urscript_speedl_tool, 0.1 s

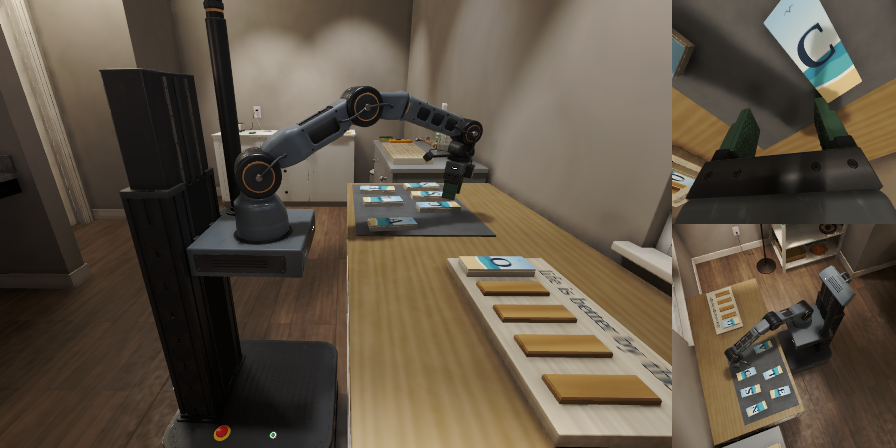R 366 292 976, -8 100 4, 51 0 86, 68. Base. Camera 1183, 0 38 93, 100 1 0

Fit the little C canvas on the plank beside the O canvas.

speedl(in_tool([0.037, 0.092, 0.043, 0.03, -0.09, -0.70]), a=5)
rq_move(69)
set_base([0.000, 0.000, 0.00])
